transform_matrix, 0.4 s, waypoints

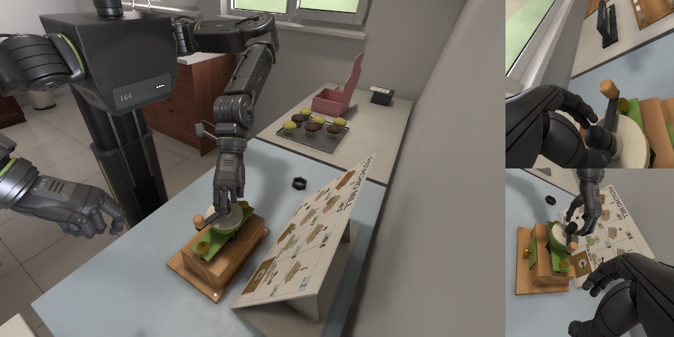R 440 -342 272, -1 0 -100, 67 74 0, 38, tips 12 14 104, 20 65 105, 6 64 105, -9 34 55, -18 33 50. L 518 -122 197, 0 0 -100, -51 86 0, 34, tips 13 -16 105, 20 -63 106, 6 -63 105, -8 -34 55, -18 -33 49. Base. Camera 771 -409 591, -42 67 -62, 83 56 4
right matrix: -0.744 0.668 -0.011 0.440 0.668 0.745 0.004 -0.342 0.011 -0.005 -1.000 0.272; gripper: 0.038; thumb: 0.012 0.014 0.104; index: 0.020 0.065 0.105; middle: 0.006 0.064 0.105; ring: -0.009 0.034 0.055; little: -0.018 0.033 0.050
left matrix: -0.863 -0.506 -0.001 0.518 -0.506 0.863 -0.001 -0.122 0.001 0.000 -1.000 0.197; gripper: 0.034; thumb: 0.013 -0.016 0.105; index: 0.020 -0.063 0.106; middle: 0.006 -0.063 0.105; ring: -0.008 -0.034 0.055; little: -0.018 -0.033 0.049
base: 0.000 0.000 0.000

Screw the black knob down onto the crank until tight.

right matrix: -0.744 0.668 -0.011 0.439 0.668 0.744 0.004 -0.343 0.011 -0.005 -1.000 0.272; little: -0.017 0.033 0.050
left matrix: -0.856 -0.516 -0.002 0.518 -0.516 0.856 0.001 -0.122 0.001 0.002 -1.000 0.197; gripper: 0.024; thumb: 0.012 -0.021 0.105; index: 0.020 -0.056 0.106; middle: 0.005 -0.058 0.105
base: 0.000 0.000 -0.001
